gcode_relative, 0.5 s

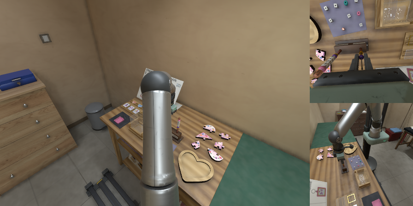R 365 -477 134, 0 0 -100, 100 -2 0, 15. Base. Camera -11 84 759, 52 -61 -60, -76 -65 0

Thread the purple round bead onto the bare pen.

G91 G1 X-0.8 Y0.4 Z-18.1 A0.0 B0.0 C0.0 S13.1
